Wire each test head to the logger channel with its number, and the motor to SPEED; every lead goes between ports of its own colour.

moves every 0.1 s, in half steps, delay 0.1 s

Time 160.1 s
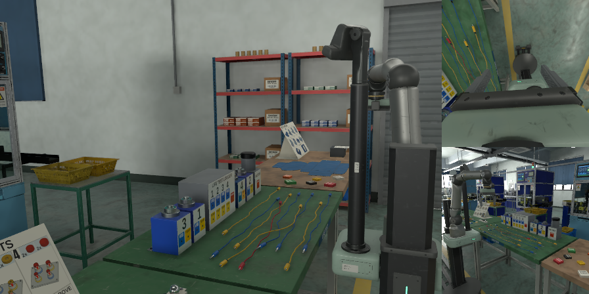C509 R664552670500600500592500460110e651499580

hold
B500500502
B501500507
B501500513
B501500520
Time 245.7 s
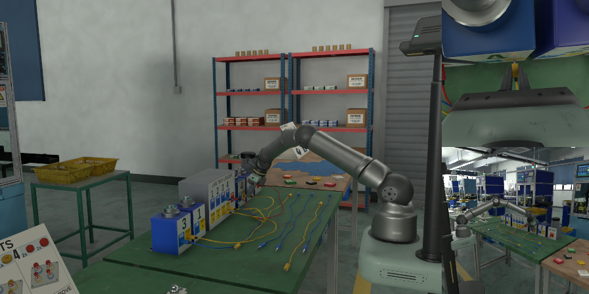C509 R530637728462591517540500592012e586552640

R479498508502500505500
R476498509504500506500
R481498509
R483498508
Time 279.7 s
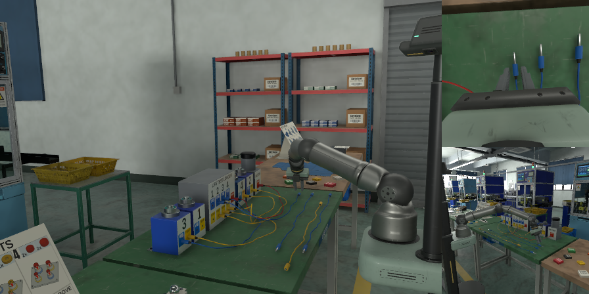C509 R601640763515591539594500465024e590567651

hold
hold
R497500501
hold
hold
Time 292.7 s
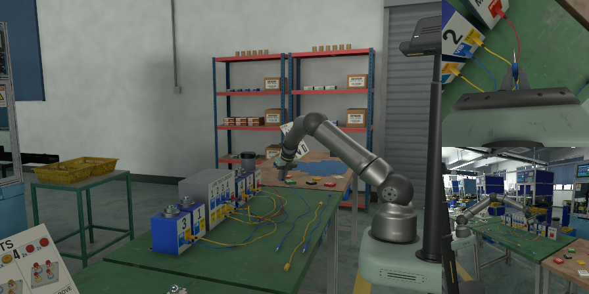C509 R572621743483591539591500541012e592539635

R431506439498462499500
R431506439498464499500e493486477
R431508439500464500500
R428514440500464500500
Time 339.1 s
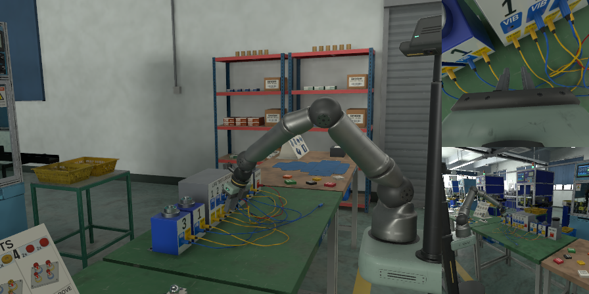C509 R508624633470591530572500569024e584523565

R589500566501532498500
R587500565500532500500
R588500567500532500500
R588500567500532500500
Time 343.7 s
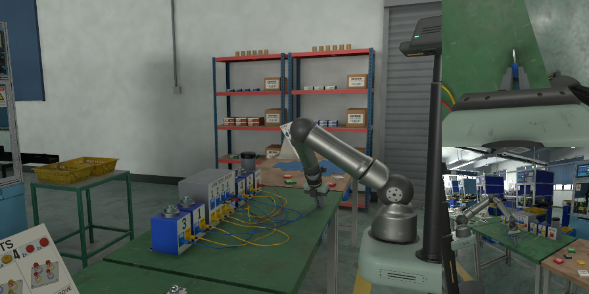C509 R616647712526591533578500438012e577543621

R488410493500478500500e522444460
R478404490498468499500
R465406480498464499500
R449418471500464500500
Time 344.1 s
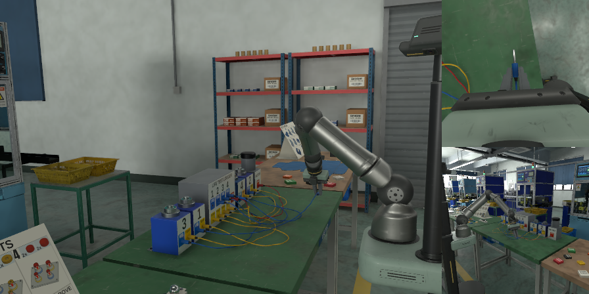C509 R613629711520591537588500452012e583531612

R432440461500464500500
R419460451500462500500
R410480445500462500500
R409492443500464500500
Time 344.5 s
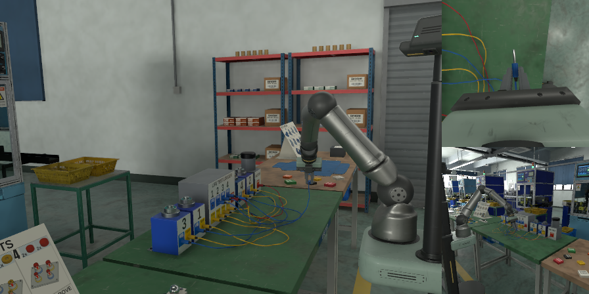C509 R599615702509591541598500479012e590519598

R409498444500464500500e512484453
R408500442500464500500
R408500442500464500500
R408500442499464502500
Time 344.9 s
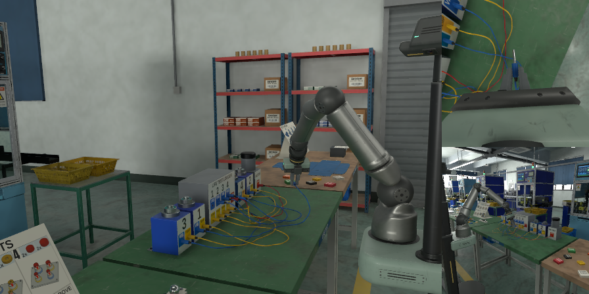C509 R578613689497591542600500507012e594515587

R409500443499462502500
R410500441500462500500
R408500440500464500500
R408500442500464500500
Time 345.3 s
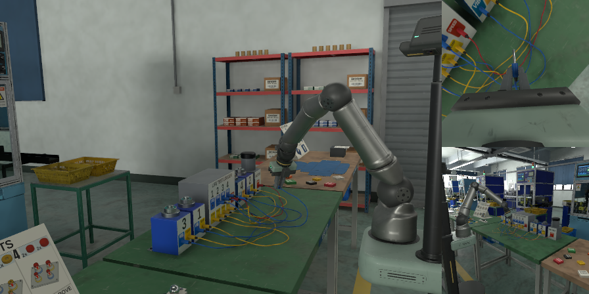C509 R558613676485591540594500535012e597512582

R409500443500464500500
R408500440499464502500e495504491
R409500438499462502500e490506493
R410500441500462500500e487506499
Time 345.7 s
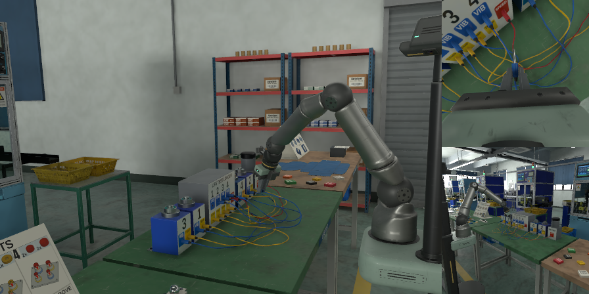C509 R538614663475591534580500559012e596512579

R410502441500464500500
R411506439500464500500
R413516440500462500500
R418526448499464502500
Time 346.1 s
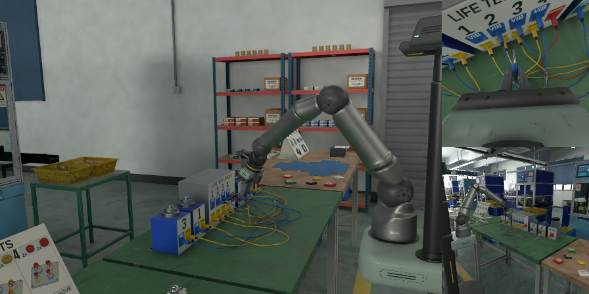C509 R518614649467591526560499580012e593515579

R435540469499472502500
R453546488499480502500
R477532498
R495510502500498500500
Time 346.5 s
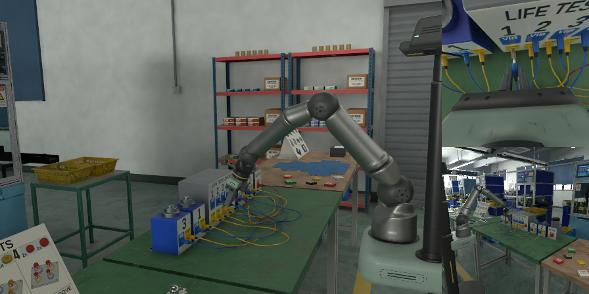C509 R503622641461591518541500591012e586520584

R500498500
hold
hold
R494500504
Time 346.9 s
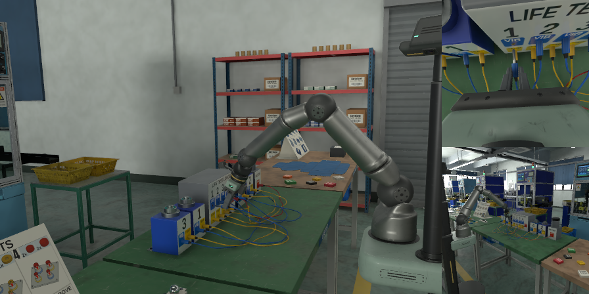C509 R502623641461591517540500591012e585521585

R485500509
R483500510
R483500510
R481500509
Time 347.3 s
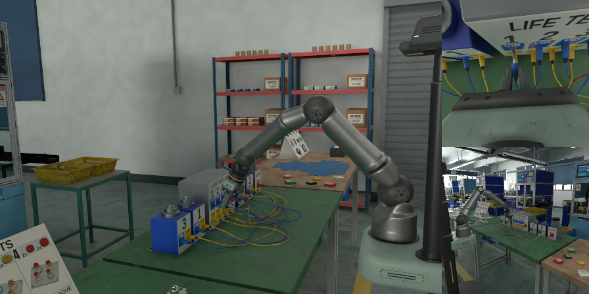C509 R499623643461591517540500591012e583523585

R481500509
R483500510
R478498510
R477500512501500503500
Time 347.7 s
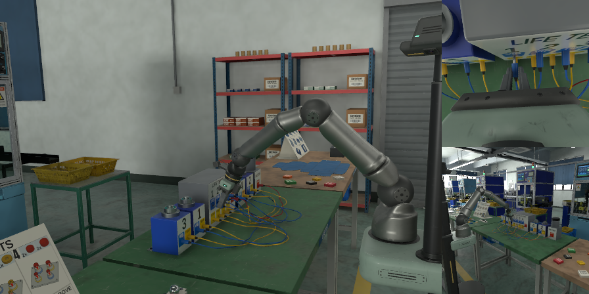C509 R496623644462591517540500592012e580525586

R475500513502500505500
R469500515503500508500e488512501
R470500513503500508500e489512500
R478498510504502506500e495508502
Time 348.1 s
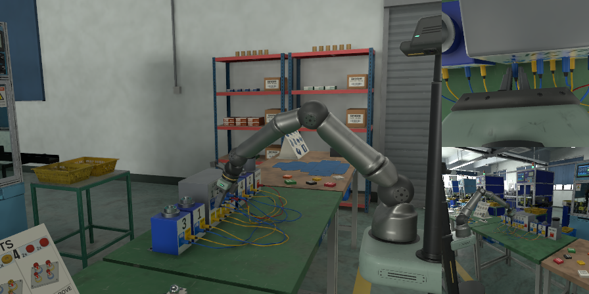C509 R493624645461591516540500592012e578527587

Re499504502
R491498505503500503500
R502498501501500503500
R503498499
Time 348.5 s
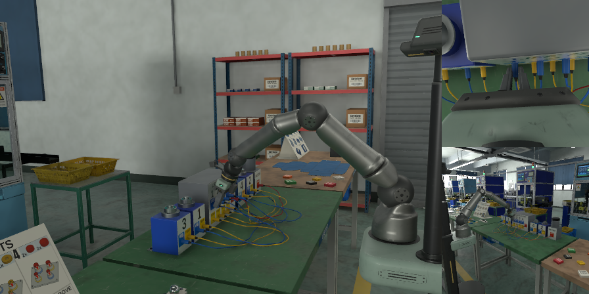C509 R493624646461591517540500592012e578528587

R504498500500500500500
hold
hold
R504498500500500500512
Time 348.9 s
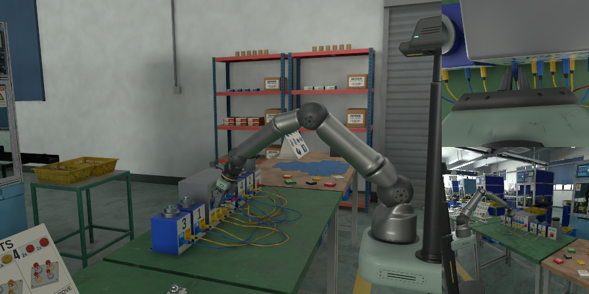C509 R493624646461591517540500592012e579527587

hold
hold
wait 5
R498502499
hold
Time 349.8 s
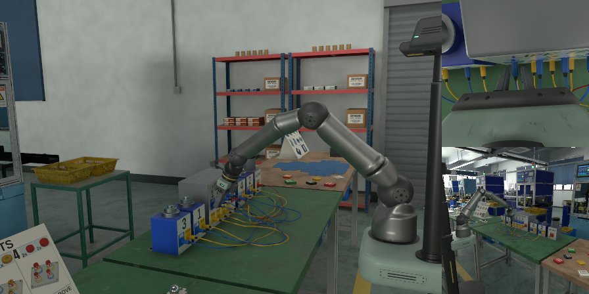C509 R493623646461591517540500592024e579527587

R501500498
hold
hold
R511478496500500500503
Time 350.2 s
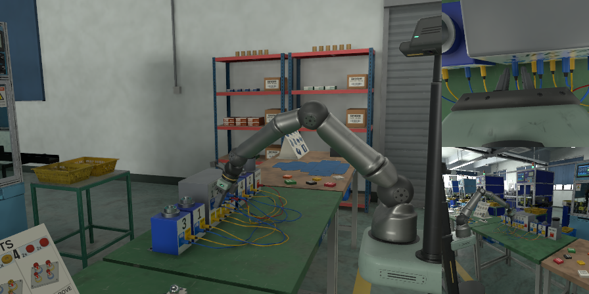C509 R493623645461590517540500592024e579527587

R522452490500500500508
R535434485
R540430483500500500505
R546428481
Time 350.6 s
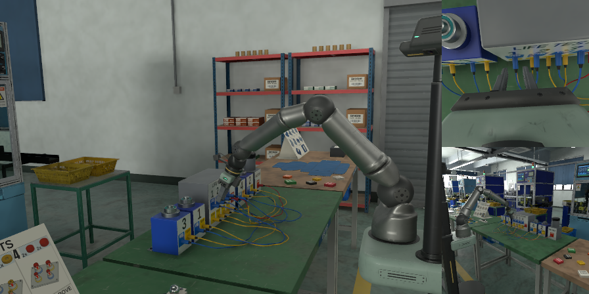C509 R497614643461590517540500592032e585521584

R544430480500500500503
R539440482
R530452487e537476481
R517476492499500497500
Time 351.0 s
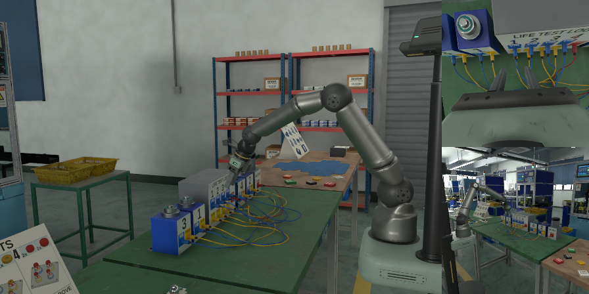C509 R507599639460590517540500592040e598512580

R503494497
hold
hold
R500500500
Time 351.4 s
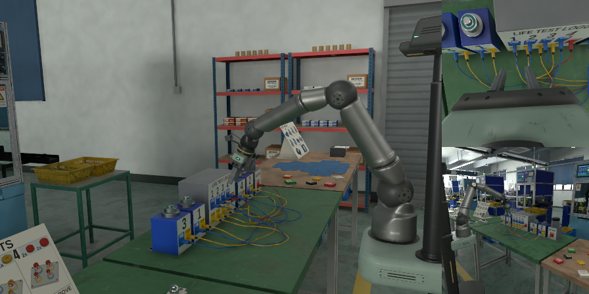C509 R509596638461591517540500592040e600510578

hold
hold
hold
hold
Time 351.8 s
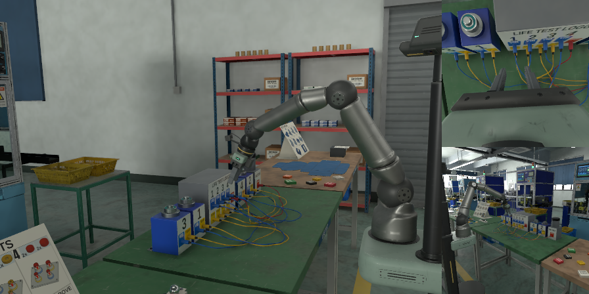C509 R509596638461591517540500592040e600510578

hold
hold
hold
hold
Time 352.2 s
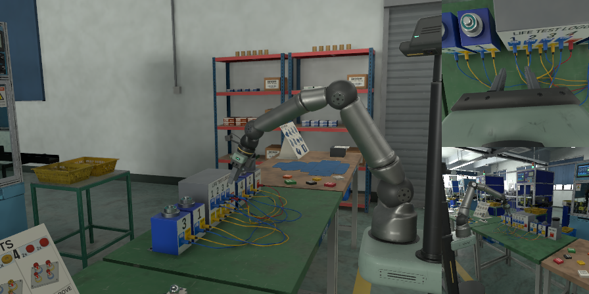C509 R509596638461591517540500592040e600510578

done
